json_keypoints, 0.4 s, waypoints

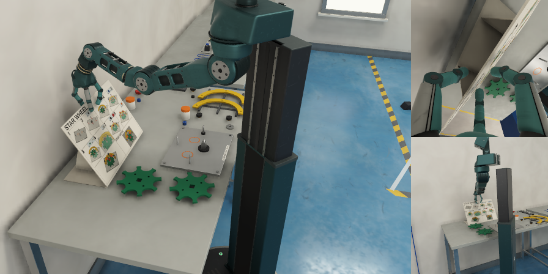R 377 -548 250, -6 6 -100, -71 70 8, 50, tips 0 -33 152, 29 17 153, -29 17 152. Base. Camera 739 900 1053, -45 -70 -56, -85 53 2
{"arm": {"points": [384.0, -555.3, 369.3, 402.0, -572.2, 246.8, 352.2, -523.4, 252.6], "thumb": [0.0, -33.1, 152.2], "index": [28.8, 16.6, 152.8], "middle": [-29.0, 16.7, 152.4]}, "base": [0.0, 0.0, 0.000]}

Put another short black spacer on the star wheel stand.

{"arm": {"points": [384.3, -555.3, 412.5, 402.3, -572.3, 290.0, 352.5, -523.5, 295.8], "thumb": [0.0, -32.8, 152.2], "index": [29.2, 16.3, 152.8], "middle": [-28.9, 16.4, 152.4]}, "base": [-0.1, 0.0, 0.000]}
